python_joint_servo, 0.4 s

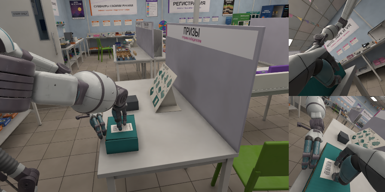R joints 112 37 -115 98 -76 30 151, 687 -25 883, 2 0 -100, 22 98 0, 28, tips 21 34 153, 30 82 154, 6 82 154. L joints 61 50 -81 104 20 22 30, 574 -13 829, 27 -74 -62, -22 58 -78, 18, tips 22 -38 153, 29 -77 155, 6 -77 155. Torso joints 494. Base. Camera 690 -870 1400, 14 91 -39, 99 -17 -3
right.servo_j([1.956, 0.651, -2.012, 1.713, -1.320, 0.531, 2.642])
right.gripper.move(0.028)
right.move_thumb(0.021, 0.034, 0.153)
right.move_index(0.030, 0.082, 0.154)
right.move_middle(0.006, 0.082, 0.154)
left.servo_j([1.073, 0.878, -1.417, 1.818, 0.342, 0.383, 0.519])
left.gripper.move(0.018)
left.move_thumb(0.022, -0.038, 0.153)
left.move_index(0.029, -0.077, 0.155)
left.move_middle(0.006, -0.077, 0.155)
torso.move(0.494)
base.move(0.000, 0.000, 0.000)

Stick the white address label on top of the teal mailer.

right.servo_j([1.979, 0.650, -2.071, 1.784, -1.398, 0.473, 2.737])
left.servo_j([1.073, 0.877, -1.418, 1.814, 0.341, 0.387, 0.521])
left.move_index(0.029, -0.076, 0.154)
